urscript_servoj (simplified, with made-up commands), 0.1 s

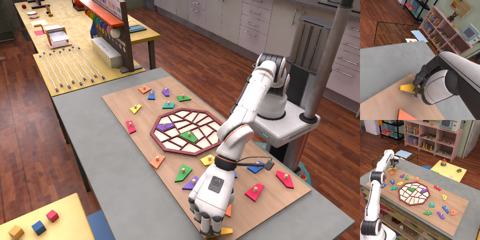R joints -31 48 50 -17 52 -9, 770 446 42, 0 0 -100, 88 47 0, 3, tips 21 53 176, 34 77 178, 9 78 177, -14 57 88, -31 57 79. Torso joints 376. Base. Camera 1097 796 797, -41 -69 -60, -85 52 -1
servoj([-0.5452, 0.8370, 0.8767, -0.2938, 0.9080, -0.1550])
rq_move(249)
set_thumb([0.021, 0.053, 0.176])
set_index([0.034, 0.077, 0.178])
set_middle([0.009, 0.078, 0.177])
set_ring([-0.014, 0.057, 0.088])
set_little([-0.031, 0.057, 0.079])
set_torso([0.376])
set_base([0.000, 0.000, 0.0000])

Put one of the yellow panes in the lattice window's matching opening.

servoj([-0.5451, 0.8306, 0.8457, -0.3049, 0.9516, -0.1707])
rq_move(255)
set_thumb([0.021, 0.056, 0.175])
set_index([0.033, 0.075, 0.177])
set_middle([0.009, 0.077, 0.177])
set_ring([-0.015, 0.058, 0.087])
set_little([-0.030, 0.057, 0.079])
set_base([0.000, 0.000, 0.0001])
